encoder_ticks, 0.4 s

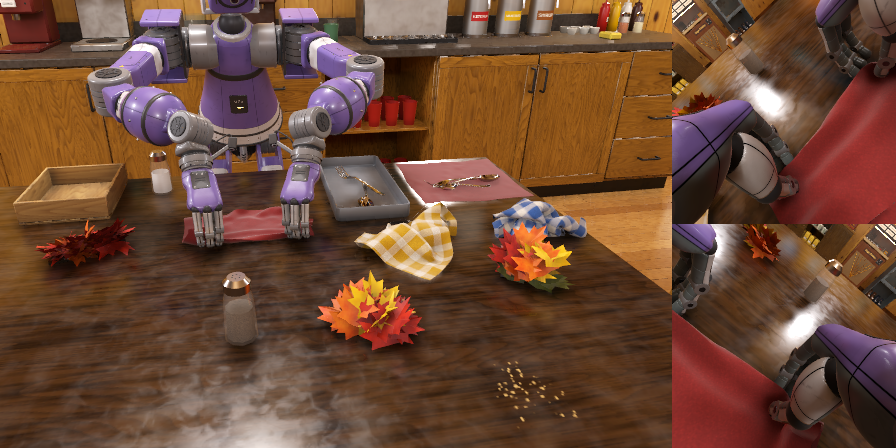R joints 114 21 -89 67 55 -56 47, 705 -61 771, 0 0 -100, 99 15 0, 15, tips 15 32 124, 21 61 125, 4 61 125, -12 62 122. L joints 116 29 -93 70 66 -47 31, 697 102 770, 0 0 -100, -94 33 0, 15, tips 15 -32 125, 21 -61 126, 4 -62 125, -13 -61 122. Torso joints 293. Base. Camera 1669 21 1258, -89 15 -44, 17 99 0
3343,2287,1039,2806,2679,1416,2584,15,15,32,124,21,61,125,4,61,125,-12,62,122,3366,2378,993,2848,2802,1509,2402,15,15,-32,125,21,-61,126,4,-62,125,-13,-61,122,293,0,0,2048

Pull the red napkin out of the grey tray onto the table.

3348,2289,1043,2811,2683,1409,2582,12,15,35,124,21,62,125,4,60,125,-12,58,122,3372,2380,997,2854,2806,1500,2402,15,15,-31,125,21,-62,126,4,-62,125,-13,-61,122,293,0,0,2048
